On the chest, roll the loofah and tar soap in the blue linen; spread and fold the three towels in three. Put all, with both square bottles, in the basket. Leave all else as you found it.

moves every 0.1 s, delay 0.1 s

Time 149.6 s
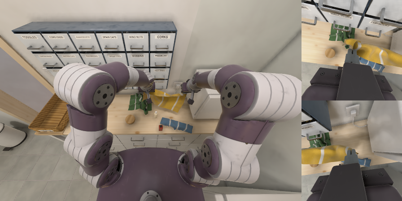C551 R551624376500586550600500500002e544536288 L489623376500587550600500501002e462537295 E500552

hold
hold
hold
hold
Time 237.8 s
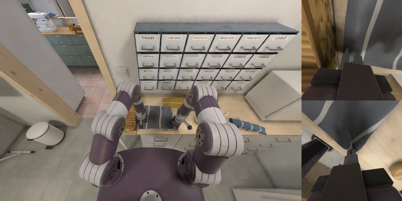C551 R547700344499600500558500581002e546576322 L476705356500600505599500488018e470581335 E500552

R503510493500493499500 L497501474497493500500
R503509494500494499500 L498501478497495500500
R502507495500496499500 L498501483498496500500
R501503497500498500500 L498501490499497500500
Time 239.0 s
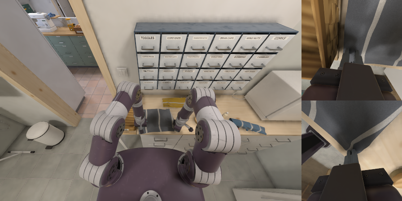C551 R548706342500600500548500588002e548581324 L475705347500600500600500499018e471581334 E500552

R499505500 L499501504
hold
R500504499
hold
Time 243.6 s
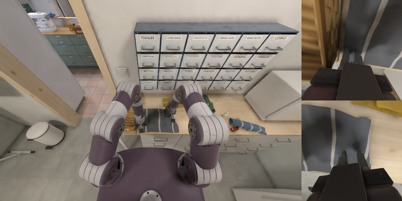C551 R529700371496599514596500527032e536581331 L475705348500600500600500499018e471581334 E500552

R487502518504517500500
R487502518504516501500
R488503517503514501500
R489506514502509500500
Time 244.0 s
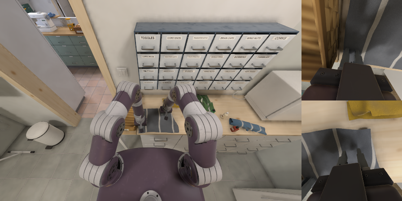C551 R524701379499598519600500506032e532583332 L475705348500600500600500499018e471581334 E500552

R490508513502505500497
R492510509
R495511504500501500500
R498507501
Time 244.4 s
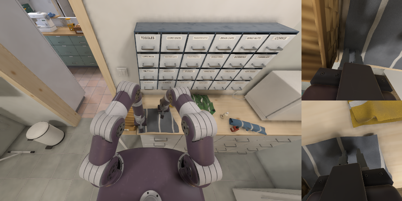C551 R520705383501598520600500499029e529589334 L475705348500600500600500499018e471581334 E500552

hold
R500502499
hold
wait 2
R499502499500500500496
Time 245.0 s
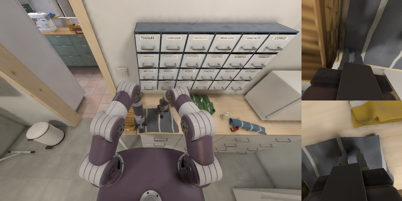C551 R520706384500598520600500498029e528591335 L475705348500600500600500499018e471581334 E500552

R498502499500500500493
R498502498500500500495
R498502498500500500493
R497502498
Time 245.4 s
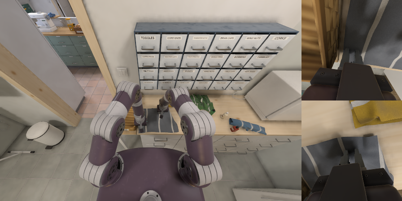C551 R519706384500598520600500498015e528591335 L475705348500600500600500499018e471581334 E500552

R497502498500500500495
R497502498
R498502499500499500497
R498502499
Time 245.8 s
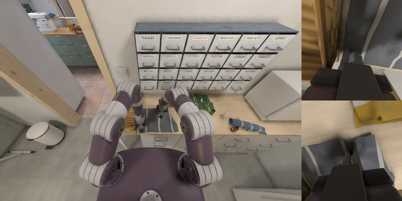C551 R518706384500598521600500498010e527591335 L475705348500600500600500499018e471581334 E500552

R497502498500500500497
R497502498
R498502498
hold
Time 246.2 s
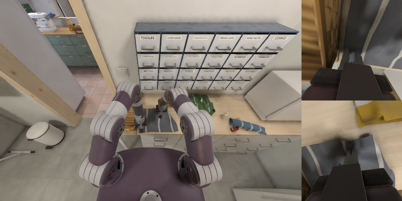C551 R517706384500598521600500499002e527591335 L475705348500600500600500499018e471581334 E500552

hold
R500502498500500500504
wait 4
R499498498500499499500
R497494498500498499500
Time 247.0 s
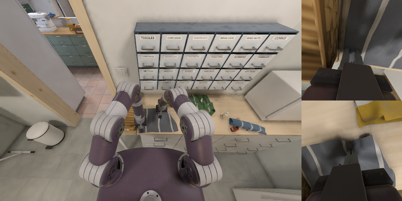C551 R517706384500598521600500499002e526591335 L475705348500600500600500499018e471581334 E500552

R494486499500497499500
R492479498500495499500
R490477498500494499500
R488479498500494499500
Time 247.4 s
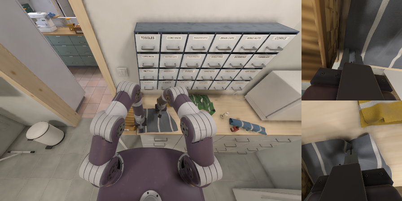C551 R515701383501598521600499504002e525587333 L475705348500600500600500499018e471580334 E500552

R485481498499493499500
R483483498499493498500
R482485498500493498500
R480488497500493499500
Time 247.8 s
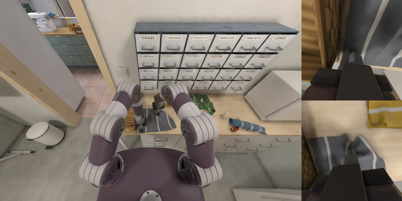C551 R508692383501598521599496514002e522581330 L475705348500600500600500499018e471581334 E500552

R484492497500494499500
R489495498
R495498499500499500500
hold
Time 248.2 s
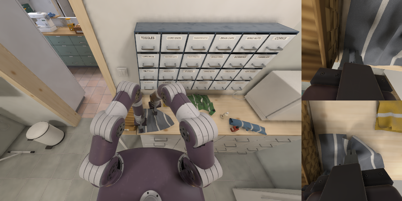C551 R501689382501598521597495522002e519579328 L475705348500600500600500499018e471581334 E500552

hold
R500499499
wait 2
R503501500500501500500
R508504501500503501500
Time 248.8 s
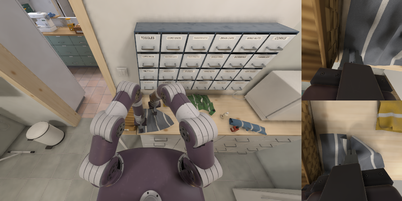C551 R501689382501598521597495522002e518579328 L475705348500600500600500499018e471581334 E500552

R514508501500506502500
R518512502500508502500
R518514502500508501500
R516516501501507501500
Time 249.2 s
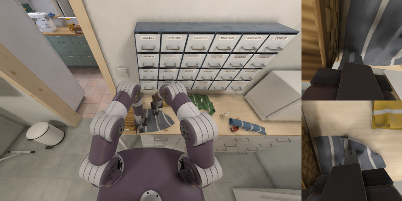C551 R508693383500598520599498512002e522582331 L475705348500600500600500499018e471581334 E500552

R514519500501506501500
R513519500500506501500
R509515500
R506510499501502500500
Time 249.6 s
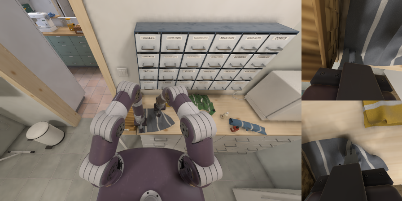C551 R514701384500598520600499503002e525588334 L475705348500600500600500499018e471581334 E500552

R503504499
hold
hold
hold
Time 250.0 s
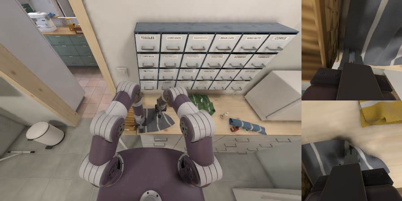C551 R515703384501598521600499502002e525589334 L475705348500600500600500499018e471581334 E500552

R499499499500500500510 L500500499
R500499499500500500524 L500499499
R501498500 L499497499
R502495498 L499495498500500500507
R506488492499499500500 L500493494501500500500
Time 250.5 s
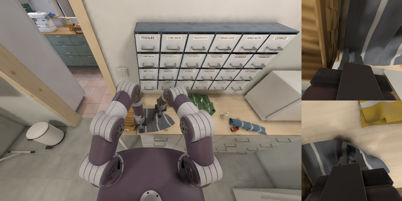C551 R515703384501598521600499502026e526589334 L475705348500600500600500499018e471580334 E500552

R511482485498498500504 L500492491502500500505
R514482480497498500500 L501493490503500500500
R516485477496497499500 L501495490503500500500
R517490475497497499500 L500498491
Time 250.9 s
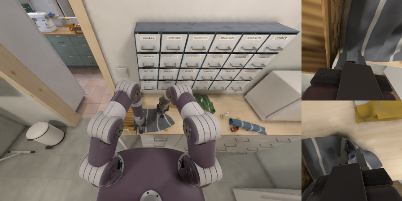C551 R520696377500598518600499505030e529579330 L475702345501600503600499499030e470577330 E500552

R518494475497497499500 L500500492502500501500
R518495475497498500500e506495496 L500500493502500501500e498502484
R519496474497498500500e512491492 L499499493502500500500e499501492
R520497474497498500500 L499500494e500501495
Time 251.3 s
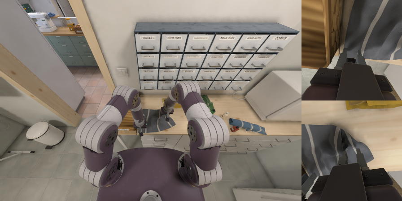C551 R528694367500599514600499509030e534574326 L475702342500600506600500499030e469578323 E500552

R519498473497498499500e507496497 L500501495e499502494
R515498479498498499500e509493496 Le500502497
R510499486e507496496
R505499493e503499498 L499500499
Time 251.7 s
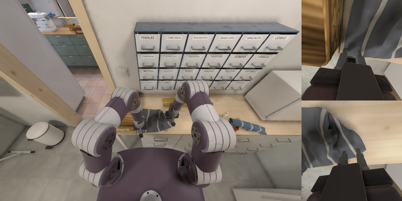C551 R535693358500599511599498512030e538571324 L475702341500600507600500499030e469578321 E500552

Re501500500
hold
hold
R501501499499497500500
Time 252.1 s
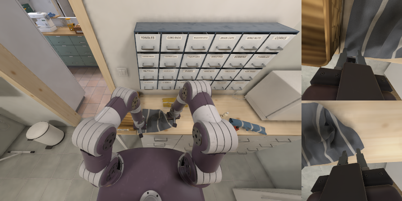C551 R536693356500599511599498512030e539571324 L475702341500600507600500499030e469578321 E500552

R502503499498494500500 L500500498
R504507499497491500500 L500500498499500500500
R506510498496489500500 L500501498498500500500
R507513499496488500500 L500502498497500500500
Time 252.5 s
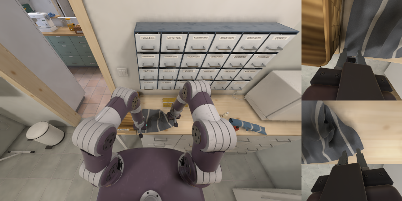C551 R538695356500600507598499521030e540572326 L475702341500600506600500499030e469578322 E500552

R507516499497487500500 L501503498497500500500
R506519498497488499500 L500504498498500500500
R505519498498490499500 L500505497498500500500
R503515499499493499500 L499505497
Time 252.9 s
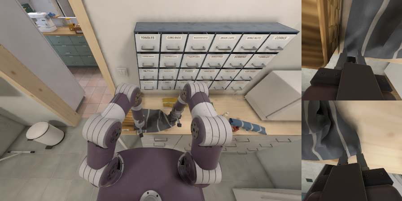C551 R540702356499600501592500539030e542579330 L475704340500600502600500499030e471578328 E500552

R502510499499495499500 L499505498499500500500
R501504499
hold
hold
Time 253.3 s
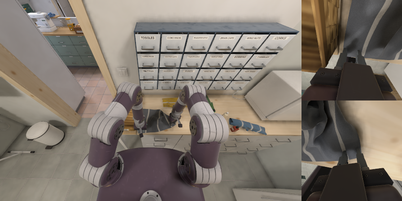C551 R542707356500600500589500546030e542583332 L475705340500600500600500499030e472580331 E500552

R500502499500500500495 L500502499500500500495
hold
hold
hold
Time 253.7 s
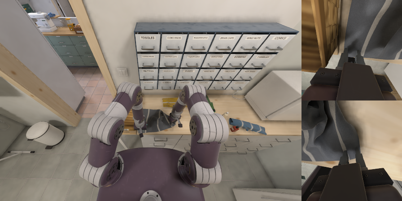C551 R542706357500600500589500546025e542583332 L475705340500600500600500499025e472580331 E500552

R499502498500501500495 L499502499500500500495
hold
hold
hold
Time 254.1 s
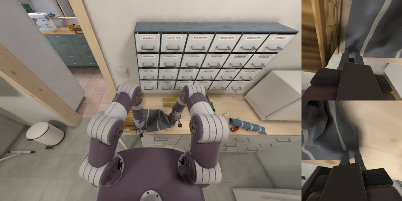C551 R542706357500600500589499546020e542583332 L475705340500600501600500499020e472580331 E500552

R500502498499500500495 L500502499500500500495
hold
L499502499500500500497
hold
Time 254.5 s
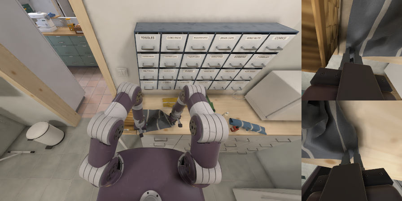C551 R542706357501600500589500546015e542583332 L475705340500600501600500499016e472580331 E500552

R499502498500500500495 L500502498499500500497
hold
R500502498500500500497
hold
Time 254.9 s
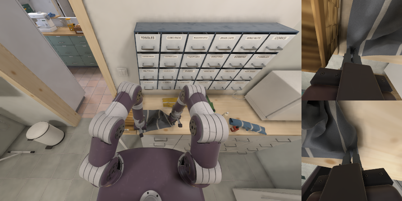C551 R542706356501600500589499546011e542583332 L475705340500600500600500499010e472579332 E500552

L499502499500500500497
hold
hold
hold
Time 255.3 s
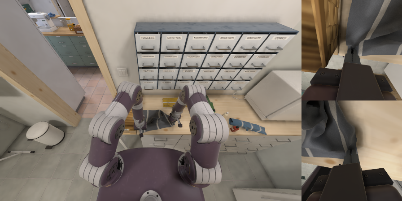C551 R542706357500600500589500546006e542583332 L475705340500600500600500499005e472579332 E500552

R499502498500500500497 L499502499500500500497
hold
hold
hold
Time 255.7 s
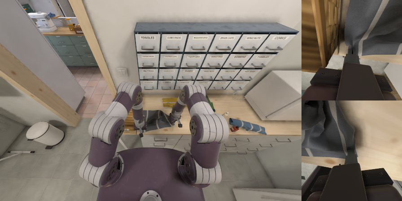C551 R542706356500600500589500546000e542583332 L475705340500600500600500499002e472579332 E500552

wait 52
R500499498 L502499500
R500495498499501500509 L504497502
R500491499 L506494506
R500489499500501500516 L508491508
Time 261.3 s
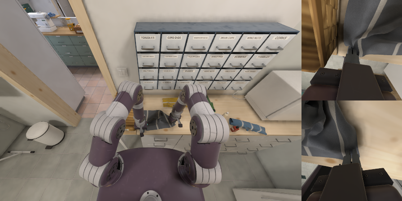C551 R542705356500600499589500546008e542582331 L477704341500600500600500499002e473579332 E500552

R499491497501504500500 L508492508
R499493496500507500506 L506495507500501500500
R499496497500506500500 L503498504
R499499498500505500500 L502500503
